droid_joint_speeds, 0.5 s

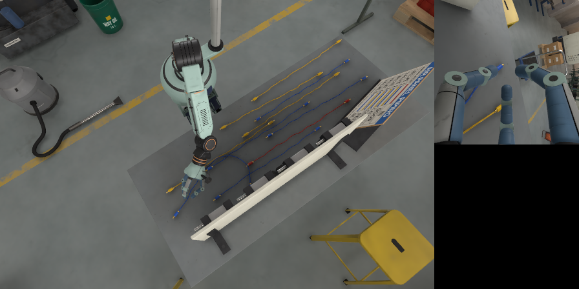R joints 21 31 105 64 -34 25, 551 -359 970, 46 -74 -50, -61 -67 42, 29, tips 0 -23 146, 20 11 147, -19 11 147. Torso joints 243. Base. Camera 844 -285 2083, -35 13 -93, 54 84 -8

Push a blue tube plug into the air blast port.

[0.04, 0.38, -0.49, 0.78, -0.10, -0.52, 0.79, 0.000, 0.000, 0.000, 0.000, 0.000, 0.000, 0.000, 0.000, 0.000, 0.000, 0.000, 0.000, 0.000]
